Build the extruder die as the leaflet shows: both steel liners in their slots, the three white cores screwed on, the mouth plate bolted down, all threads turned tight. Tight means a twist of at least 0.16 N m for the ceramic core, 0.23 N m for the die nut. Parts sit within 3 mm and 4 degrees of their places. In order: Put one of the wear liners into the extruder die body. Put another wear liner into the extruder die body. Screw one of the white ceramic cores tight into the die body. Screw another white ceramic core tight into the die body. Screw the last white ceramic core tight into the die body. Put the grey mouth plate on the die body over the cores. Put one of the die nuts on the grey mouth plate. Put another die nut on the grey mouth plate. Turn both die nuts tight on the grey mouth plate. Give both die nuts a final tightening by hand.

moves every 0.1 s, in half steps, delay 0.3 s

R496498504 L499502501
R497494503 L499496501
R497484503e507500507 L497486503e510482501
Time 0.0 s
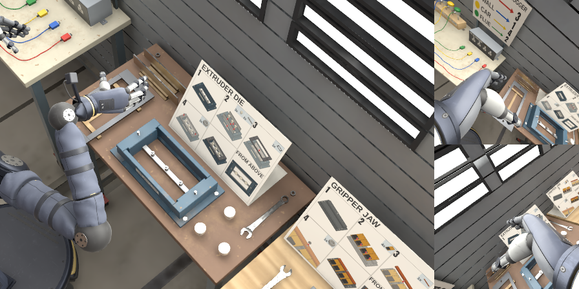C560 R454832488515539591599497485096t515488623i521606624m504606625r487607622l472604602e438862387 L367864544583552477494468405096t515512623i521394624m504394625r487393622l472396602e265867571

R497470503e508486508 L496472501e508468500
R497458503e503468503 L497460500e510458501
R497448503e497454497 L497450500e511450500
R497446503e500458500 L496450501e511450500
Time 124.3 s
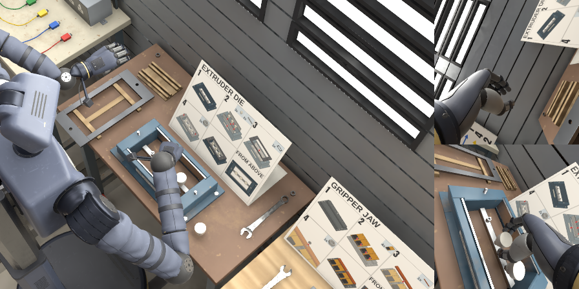C560 R481940479501600499504501600041t515518625i524575626m506574626r490542556l478541552e498907376 L442906561546558567426567494020t515471624i521436625m504436625r488435621l472434609e334856544

R501500499501388501500r500500502l500499505
R499500501500386503500r500500502
R500500500500386503500r500500502
R500502500499384501500r500500502l501500501
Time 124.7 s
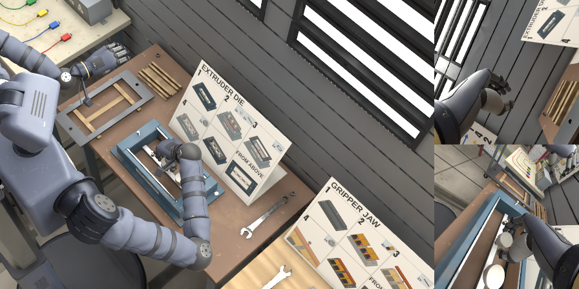C560 R482940479501600500429501571042t515518624i524575626m506575626r490540562l479540555e509896383 L442906561546558567426567494020t515471624i521436625m504436625r488435621l472434609e334856544

R500502500499390501500t500504500i500496500m500496500r500500503l501500501
R501500499499426501500t500505500i500495500m500494500r500500502
R500500497499468499500t500505500i500494500
R501502496499494499500t500505500i500494500m500494500
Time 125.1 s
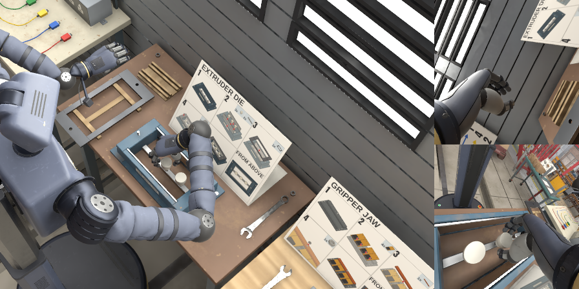C560 R482940480500600501400500493042t515519624i524575626m506575626r490540564l478539559e511891404 L442907562546558567426567494020t515471624i521436625m504436625r488435621l472434609e334856544

R501502496500508500500t500503499i500498499m500498499
R501502499500546500500t501509498i499497499m500496498r500500498l500500498
R501504499500586500500t502515496i499495498m500494497r500500497
R503502497500608500500i499494499l501500497
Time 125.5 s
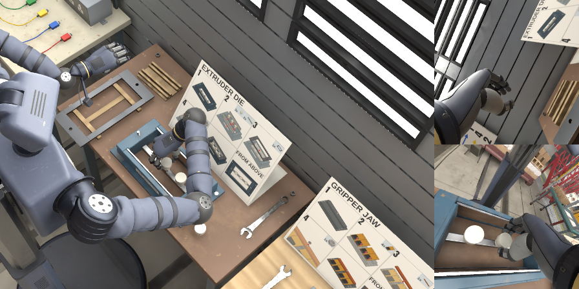C560 R481939480500600500408500461033t515522625i524570626m506570626r490540566l479539560e509888413 L442907562546558567426567494020t515471624i521436625m504436625r488435621l472434609e334856544

R501502496501612501500t502515497i499493499m500493498r500500497l501501497
R501502496501612501500t502514497r500500497
R500502497500612500500l501500498
R500502497501610499500r500500497l500500498e473532445
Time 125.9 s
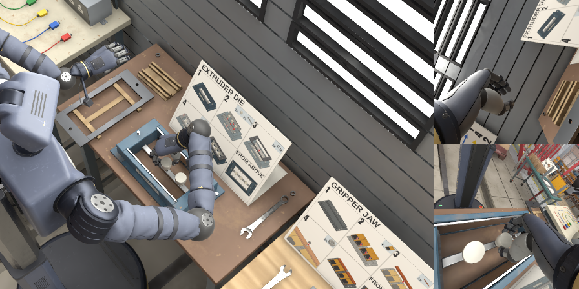C560 R482940480500600499401500515031t514524624i524570625m506570625r490540563l479539558e510893399 L442907562546558567426567494020t515471624i521436625m504436625r488435621l472434609e334856544

R500502497503608500500e451552462
R500502497501610499500t503514497r500501497l500500498
R501502499501612499500
R501502499501612499500m500492497r500501498l500501498
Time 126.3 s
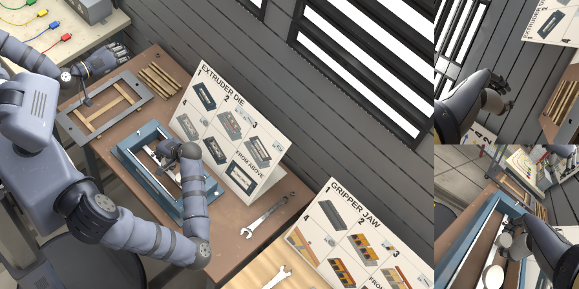C560 R482940480500600499445501583031t514524624i524569626m506570625r490540560l479539555e507898380 L442907562546558567426567494020t515471624i521436625m504436625r488435621l472434609e334856544

R501502499500614500500
R501502499499614499500
R501502499499612499500t502512497m500494498r500501499
R501502499499578499500t501505499i499497499m500497499
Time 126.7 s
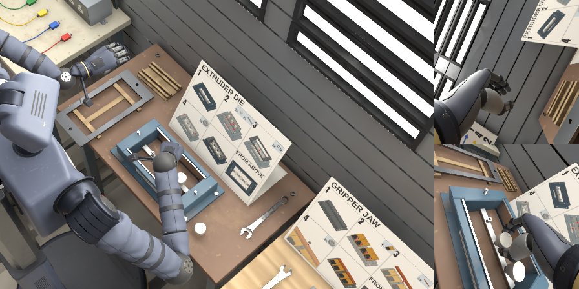C560 R482940480500600500524500597031t515524624i524570626m506570625r490541558l479540553e493910376 L442906562546558567426567494020t515471624i521436625m504436625r488435621l472434609e334856544

R500500497499532499500t499500500i500501500m500501500r500500501
R503502497499472499500t500499500i500502500m500502500r500499501
R503502497499418499500t500497500i500503500m500503500
R503502497499392499500t500496500i500504500m500504500
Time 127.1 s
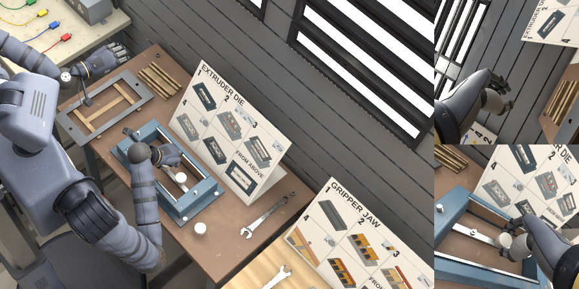C560 R481940480500600501584500553032t515523624i524570625m507570625r491542556l478541552e474922388 L441907562546558567426567493020t515471624i521436625m504436625r488435621l472434609e334856544

R503504497500386500500i500504500
R501504499501386501500t500498500i500503500r500500503l500498502
R501502499500386503500r500500504l500499505
R503502497500388503500r500499503
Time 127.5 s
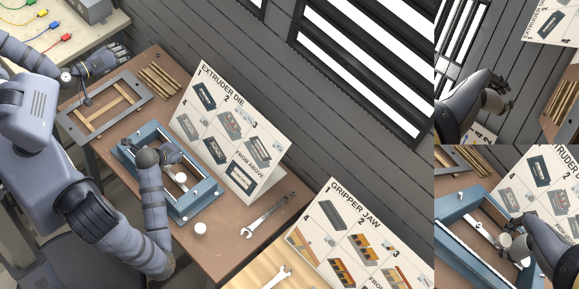C560 R481939480501600500549500587038t515520624i524573626m507573625r491541557l478541552e485916380 L442906561546557567426567494020t515471624i521436625m504436625r488435621l472434609e334856544

R503502497501390501500r499501504l500500503
R503502497501388501500r499501504l500500502
R501502499500386503500r500500504
R501502501500384503500r500499503l501500502
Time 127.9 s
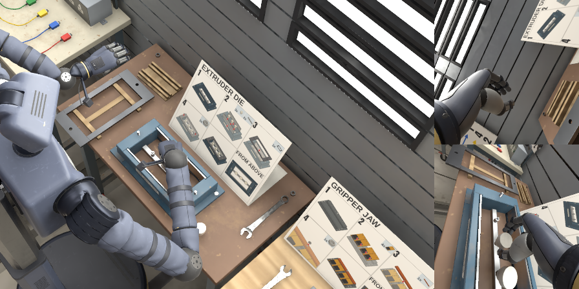C560 R481940480501600499468501595042t515518624i524576626m507575625r491541561l478539556e504902377 L442906562546558567426567494020t515471624i521436625m504436625r488435621l472434609e334856544

R500502500500384503500
R499500499499384501500
R499500499500386500500t500502500i500498500m500498500l500500501
R501500499499416501500t500505500i500494500m500495500
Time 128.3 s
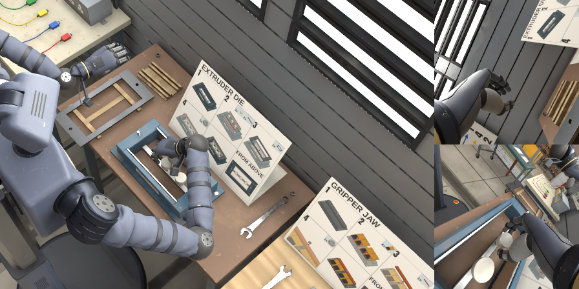C560 R482940480500600500408500540042t515518624i524576626m507575625r490540565l478539558e510894392 L442906561546558567426567494020t515471624i521436625m504436625r488435621l472434609e334856544

R501500499497460500500
Rt500505500i500494500m500495500
R501502496500502500500t500501500i500499500m500499500
R501502496500536500500t500506499i499497499m500498499r500500499l500500499
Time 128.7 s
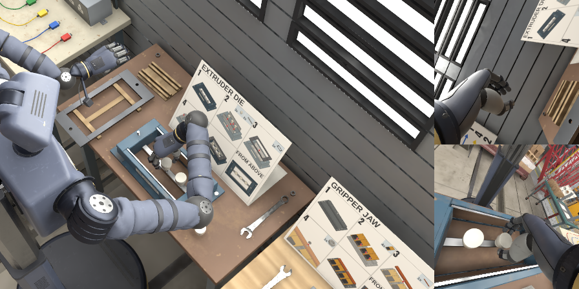C560 R481940480499600500406500465039t515520624i524574626m507573625r490540566l479539559e509889411 L441907562546558567426567493020t515471624i521436625m504436625r488435621l472434609e334856544

R501504499500580500500t501511497i499495498m500495498r500500497l501500497
R501504499500606500500t502515497i499493499m499494498
R501502496501612501500t502513497i499494499r500500497
R501502496503612500500t502514497i499493499m499493498r500500497l501500498
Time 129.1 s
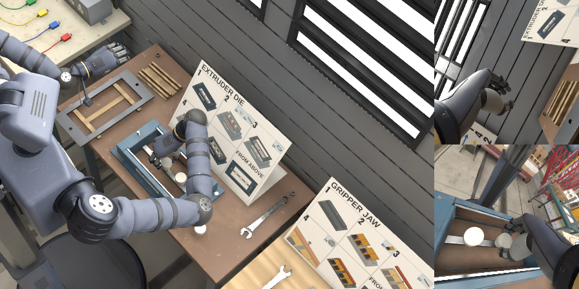C560 R481939480500600500404500471034t514522625i524570626m507570625r490540566l478539559e509890410 L442907562546558567426567494020t515471624i521436625m504436625r488435621l472434609e334856544

R501504499501614499500i499492498m500493498l501500498
R501502499500612500500t503513497r500500497l500500498
R503502497501608501500r500500497l500500498
R503504497503608500500
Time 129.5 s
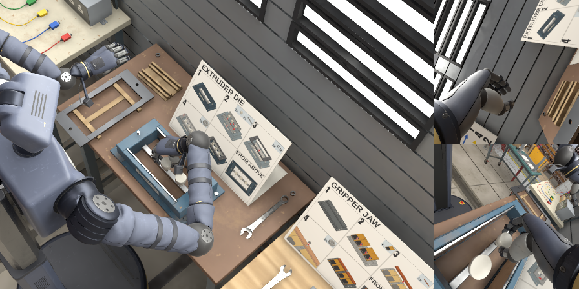C560 R482940480500600500413500550031t514524624i524570625m506570625r490540563l479539556e509896390 L442906561546558567426567494020t515471624i521436625m504436625r488435621l472434609e334856544

R501504496501610499500r500501497l500501498e432566503
R500502497500612500500
R501502499500614500500
R501504499499614499500r500501499l500501499
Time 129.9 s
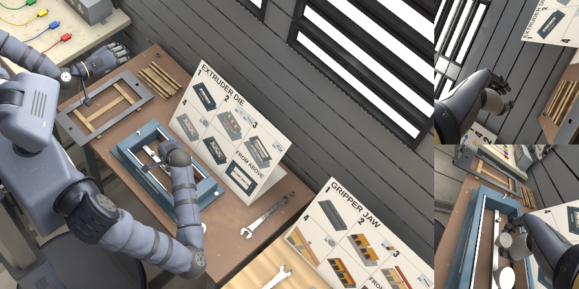C560 R482940480500600500478500598031t515524624i524569625m506570625r490540559l479539554e504901376 L442906562546558567426567494020t515471624i521436625m504436625r488435621l472434609e334856544

R503502497499614499500
R503502497499586499500
R500502497497540497500t501514497r499501499l500501499
hold
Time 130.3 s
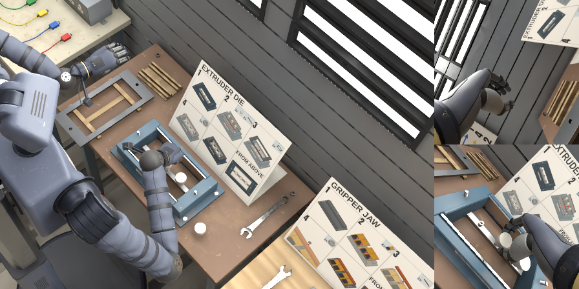C560 R482940480499600501558500581031t515524624i524569625m506569625r490541557l479541552e485916380 L442906562546558567426567494020t515471624i521436625m504436625r488435621l472434609e334856544

hold
hold
hold
R503502497500502500500t501509498i499495499m500496499r500501500
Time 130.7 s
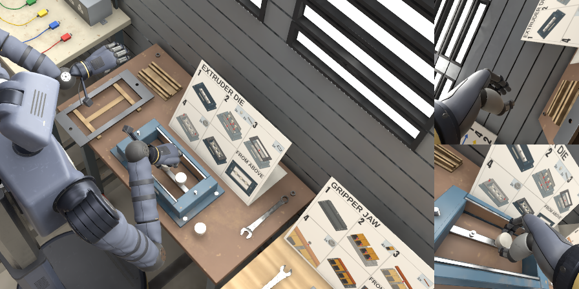C560 R481940480500600500585499553031t515523624i524569625m506569625r490542556l478542551e475921388 L442907562546558567426567494020t515471624i521436625m504436625r488435621l472434609e334856544

R503502497500496500500t500503500i500498500m500499500
R503502497500456500500t500499500i500501500m500501500r500499500e534486492
R503504497499412501500t500498500i500502500m500502500r500499500
R503504497500392503500t500497500i500504500m500504500
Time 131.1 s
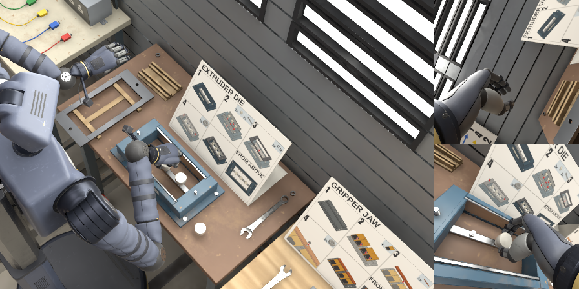C560 R482940480501600500585499553031t515523624i524569625m506569625r490542556l478542551e475921389 L442907562546558567426567494020t515471624i521436625m504436625r488435621l472434609e334856544

R503502497501386501500t500497500i500504500m500504500
R500502497501386501500r500500501l500500501
R500502497500386503500m500502500r500500503l500498504
R501502499500388503500r500499503l500499503
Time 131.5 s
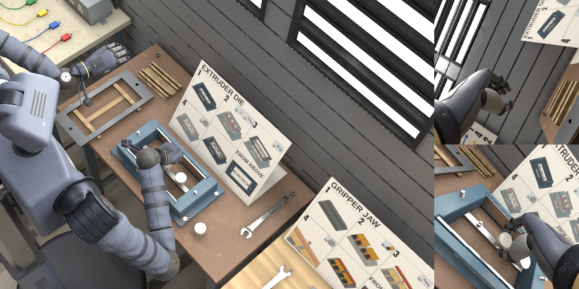C560 R482940480501600499546500589036t515521624i524572626m506572625r490542556l478542551e489914379 L442906561546558567426567494020t515471624i521436625m504436625r488435621l472434609e334856544

R504502499501390504500r500499507l500499504
R504502499501390504500r500499505
R501502499500388503500r500500504l501498504
R499502501500386503500r500500502
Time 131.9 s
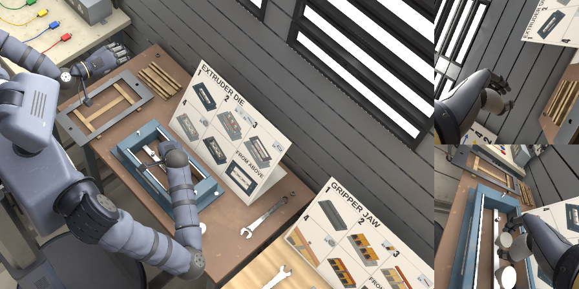C560 R481940479501600499464501593041t515519624i524575626m506575625r490541559l478541554e506899377 L442906562546558567426567494020t515471624i521436625m504436625r488435621l472434609e334856544

R499502501500384503500r500500502l501499503
R499500499499384501500r500500502
R500500497500390500500t500503500i500496500m500497500
R500500497500426500500t500505500i500494500m500495500
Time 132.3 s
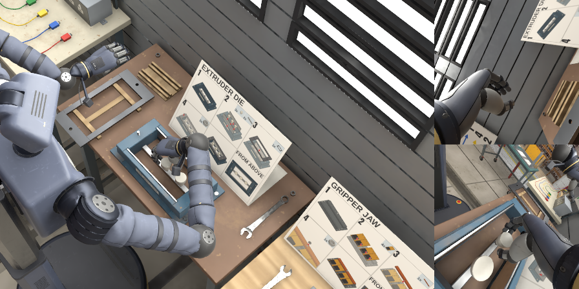C560 R482940479500600500407500536042t515519624i524575626m506575625r490540564l478539558e511893393 L442906561546558567426567494020t515471624i521436625m504436625r488435621l472434609e334856544

R500502497497468500500m500495500
R500502497t500504500i500495500m500495500
R501502499500506500500t500502500i499498500m500499500
R501502499500542500500t501512497i499494498m500495498r500500498l500500499
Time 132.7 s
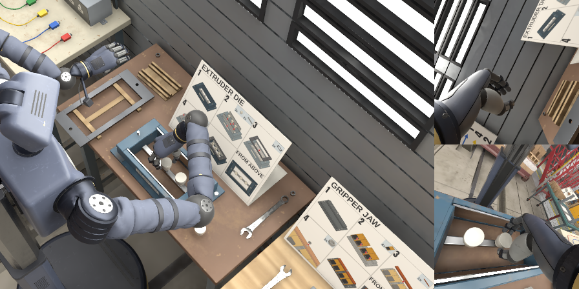C560 R481940480500600501407500464037t515521624i524572626m506573625r490540566l479539559e510888412 L442907562546558567426567493020t515471624i521436625m504436625r488435621l472434609e334856544

R501504499500578500500t502522494i498489497m500491496r500500497l501500497
R501502499501594501500t502526492i498487496m500488495
R501502496501598501500t502524493m500489496r500500497
R500502497500600500500t502525492i498486496m500488496r500500497l501501498
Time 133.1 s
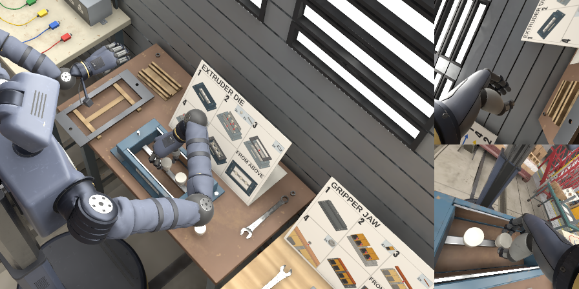C560 R481940480500600500404500473033t515522624i524569626m506570625r490540566l479539559e510889410 L442907562546558567426567494020t515471624i521436625m504436625r488435621l472434609e334856544

R501502499500600500500t503525493l501500498
R501502499503600500500t504525493r500500497l500500498
R503502497501598499500m499488496l500500498
R503502497500598500500
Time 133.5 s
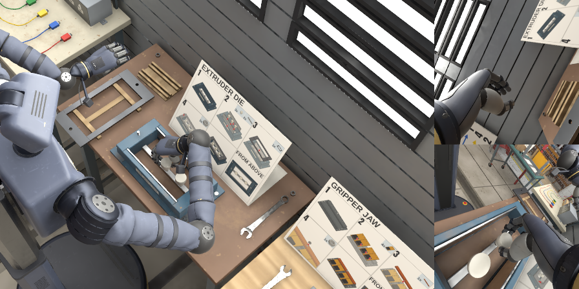C560 R481940480500600499410500544030t514524624i524569625m506569625r490540562l479539556e510894391 L442906561546558567426567494020t515471624i521436625m504436625r488435621l472434609e334856544

R503502497501600501500r500501497l500501498
R501502499500600500500
R501502499500596500500t503520495i498489498m500490497
R503502497501566499500t501508498i499496499m500496499r500500501l500500501
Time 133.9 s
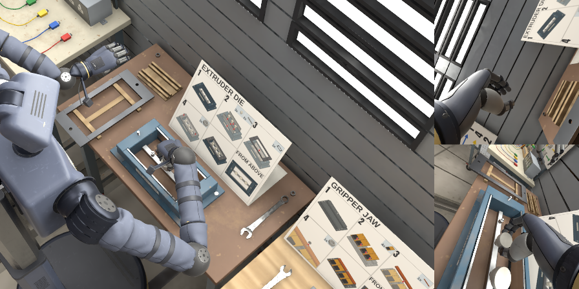C560 R482940480500600500473500596030t515524624i524569625m506569625r490540559l479540553e504901375 L442906562546558567426567494020t515471624i521436625m504436625r488435621l472434609e334856544

Rt500499500i500501500m500501500
R501502499499472499500t500498500i500502500m500502500
R501504499497430500500t500497500i500503500m500503500r500499501
R504504496499410501500t500497500i500504500m500504500
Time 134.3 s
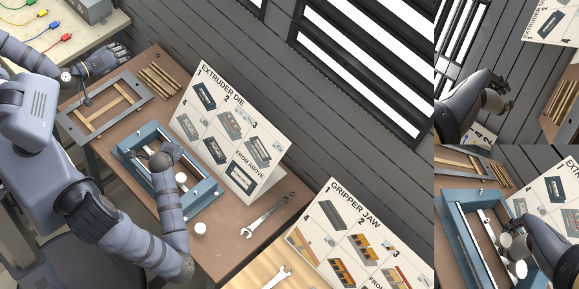C560 R481940480500600501527499596031t515524624i524569626m506570625r490541557l479540552e496909376 L441906562546558567426567494020t515471624i521436625m504436625r488435621l472434609e334856544

R503504497500406503500t500496500i500504500m500504500r500500502l501499502
R501504499501406501500t500497500r500500504l500499504
R501502499501406501500e527474566
R501502499499406501500m501500500l500500503
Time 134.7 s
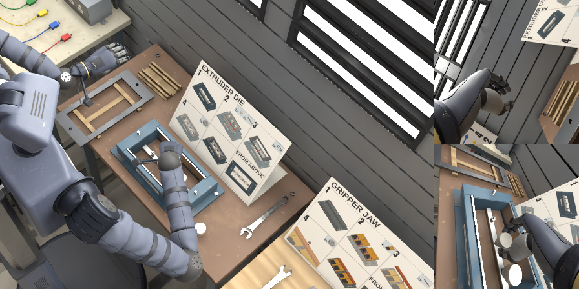C560 R481940480501600500487500599037t515521624i524573626m506573625r490540559l478540553e504901376 L442906561546558567426567494020t515471624i521436625m504436625r488435621l472434609e334856544

R501502499499406501500r500500502
R501502499499406501500r500500502l500500502
R499502499500410503500t500504500i500496500m500497500r500500503l500500502
R499502499500438503500t500512500i500489500m500489500
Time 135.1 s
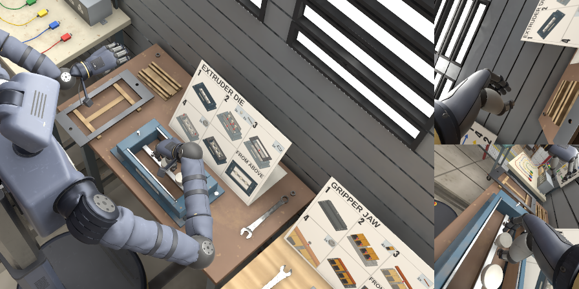C560 R482940480501600500427500568043t515518624i524575626m506576625r490540563l478539557e511894384 L442907562546558567426567494020t515471624i521436625m504436625r488435621l472434609e334856544

R501500499499474501500t500506499i499497499m500497499r500500501
R501502496t501513497i499494498m500494498r500501498l501500498
R501502496500504500500t502522494i498490497m499492496r500500497
Rt502524493i499488497m499490496l501501497
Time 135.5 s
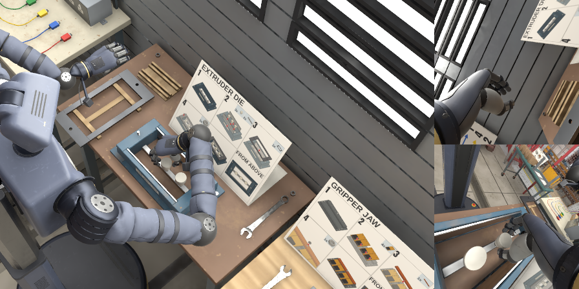C560 R481940480499600501401499514035t515521624i524571626m507572625r490540566l478539559e512891399 L442907562546558567426567493020t515471624i521436625m504436625r488435621l472434609e334856544

Rt502524493i499487497m499489496r500500497l501500497
Rm500488497r500500497
Rt503524493i498487497l500500498
Rr500500497l500500498
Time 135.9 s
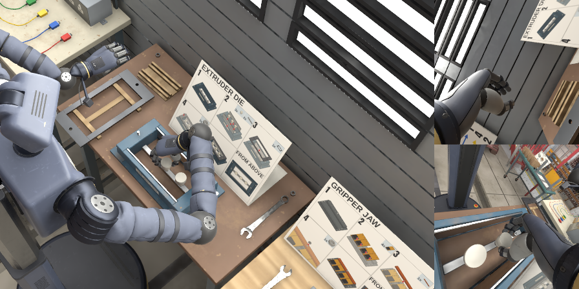C560 R482940480500600500401500514031t515524624i524570625m506570624r490540563l479539557e512891399 L442906562546558567426567494020t515471624i521436625m504436625r488435621l472434609e334856544

hold
R500502497500510500500r500500497l500501498
R501502499500534500500
R501502499500552500500
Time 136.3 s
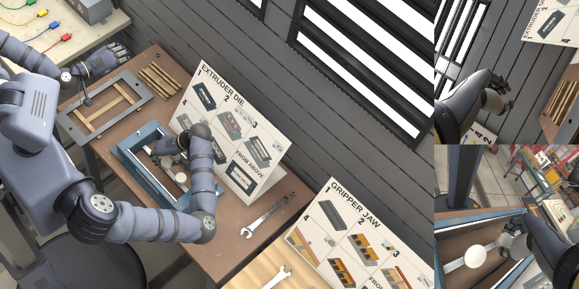C560 R482940480500600500401500514030t515524624i524569625m506569625r491540560l479540554e512891399 L442906562546558567426567494020t515471624i521436625m504436625r488435621l472434609e334856544

R501502499500558500500r499501499l500501499
R501502499500560500500
R501502499500560500500
R501502499501558499500r500501499l500501499
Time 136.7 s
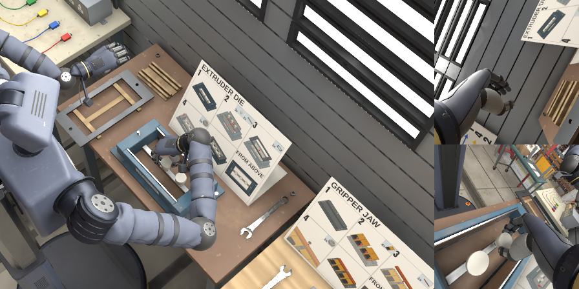C560 R481940480500600500406500535030t515524624i524569625m506569625r491540558l479541552e512892394 L442906562546558567426567494020t515471624i521436625m504436625r488435621l472434609e334856544

R504502499501558499500
R504502499501552501500t508525492i498489497r500502499
R506502500501538501500
R506502500500526500500t512525492m499487495
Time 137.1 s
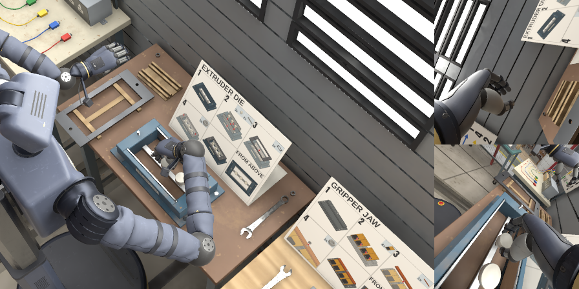C560 R481940479500600500430500572030t511524624i524568625m507570625r490541557l478542552e511894383 L442906561546558567426567494020t515471624i521436625m504436625r488435621l472434609e334856544

R506502500500522500500
R506502500499522499500
R504502499499522499500t514525492
R504502499500522500500
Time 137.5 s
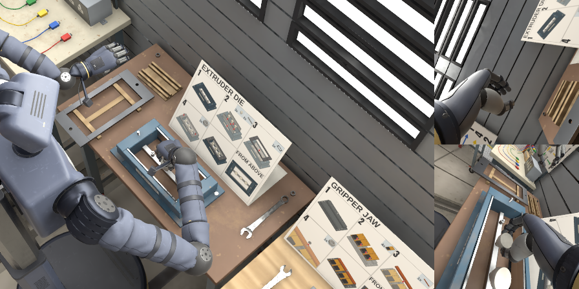C560 R481940479499600501454499589029t509525624i524567625m507570625r490543556l478542551e509896378 L441906561546558567426567494020t515471624i521436625m504436625r488435621l472434609e334856544

R504500499500522500500t517525492
R504502499499522499500
R501502499499522499500t518525492i497488496
R499500496500520500500
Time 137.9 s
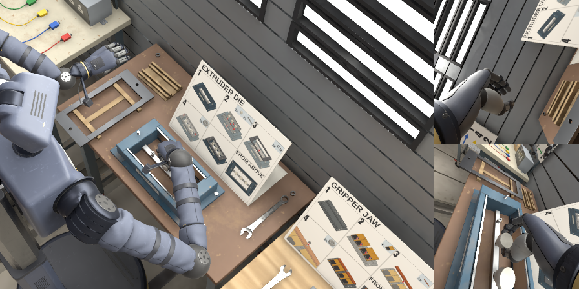C560 R481940480499600501467499595029t507525623i525568625m507570625r490543556l478542551e508897376 L441906562546558567426567494020t515471624i521436625m504436625r488435621l472434609e334856544

R499502496500522500500
R496502496500522500500t518525492i497486496m499491497
R493500496500520500500
R493502496499520501500
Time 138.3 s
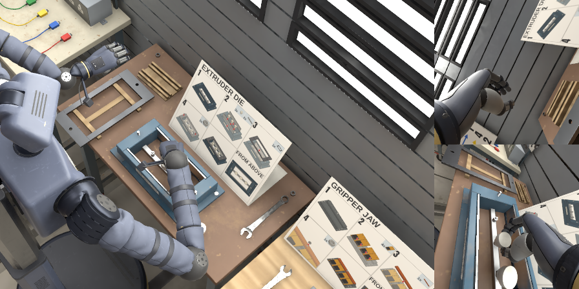C560 R482940480500600501482499598028t509526623i525569625m507567624r490543556l478542551e506899375 L442907562546558567426567494020t515471624i521436625m504436625r488435621l472434609e334856544

R492502497499522501500
R490502496499522501500i496484496m500495498
R487500496500520500500
R487502496500528500500
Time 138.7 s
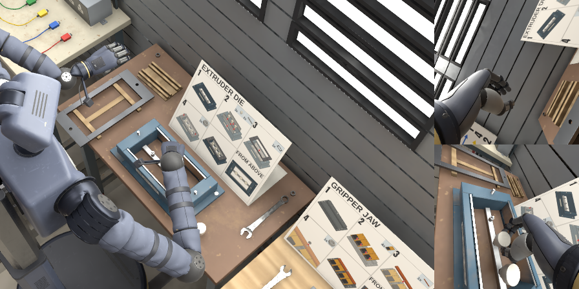C560 R483940480500600501499499600025t510527623i525570625m506564623r490543556l478542551e503902375 L442907562546558567426567494020t515471624i521436625m504436625r488435621l472434609e334856544

R487502499499542501500
R484502499500554503500e456542547
R483500500500560503500i498484495m500499500
R482500501500560503500t507518494i500488497m500498499
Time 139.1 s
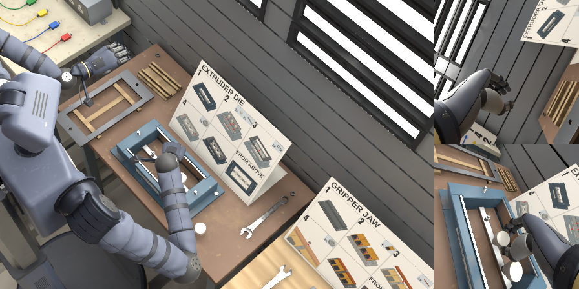C560 R484940479501600501514499599023t510528623i523570625m506563623r490543556l478542551e500905375 L442907562546558567426567494020t515471624i521436625m504436625r488435621l472434609e334856544

R479500504500558500500
R480500506500558500500t509513496i500491498m500499500
R483498506499558501500t511513497i499489498m500498501
R484498504499548501500i498488498m500497501
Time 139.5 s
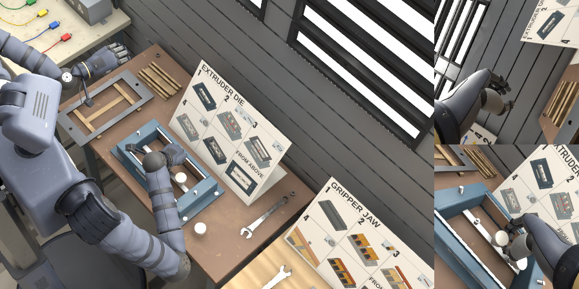C560 R484940479500600500554499584017t508532622i523568625m506560622r490543556l478542551e492912379 L442906561546558567426567494020t515471624i521436625m504436625r488435621l472434609e334856544

R484498504500524500500t514510499i498489498
Rt514506500i498490498m500498500
Rt514502501i499492498m500500501
Rt514500502i499494499m500502501
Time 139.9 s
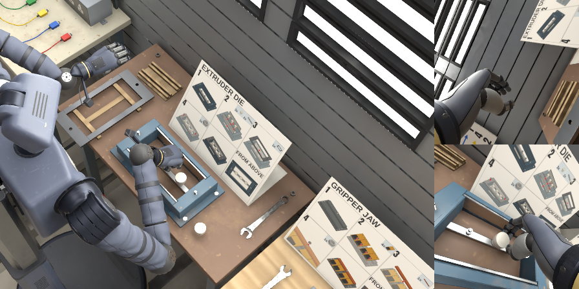C560 R484940479501600500583499555010t501537620i524566625m506559623r490543556l478542551e482919387 L442906561546558567426567494020t515471624i521436625m504436625r488435621l472434609e334856544

R499500499500500500500t514499502l500499501
Rr500500501
Rt511503501i499493499m500499500
Rr500500501
